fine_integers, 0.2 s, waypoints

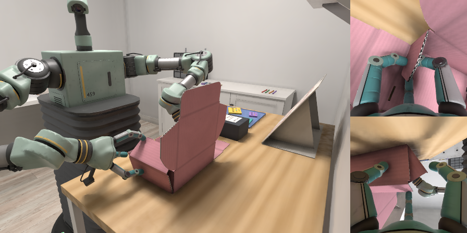R 438 -115 74, 15 90 -40, -74 37 57, 97, tips 0 -57 147, 49 28 147, -48 28 147. L 546 113 14, 62 2 -78, 67 -53 52, 0, tips 0 8 132, 12 -4 133, -4 -1 133. Base. Camera 879 -479 396, -58 74 -33, 79 62 1
43778,-11512,7364,-8175,20942,12643,9676,0,-5665,14689,4872,2827,14672,-4840,2849,14667,54564,11285,1393,23714,13206,8424,38,0,801,13240,1181,-386,13276,-407,-77,13282,0,0,0

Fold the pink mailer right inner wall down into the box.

44277,-10764,7071,-6441,21498,12113,9701,0,-5630,14716,4901,2841,14671,-4865,2836,14670,54706,11368,361,23759,13202,8622,2,0,-233,12539,-128,38,12369,980,493,12054,-8,10,0
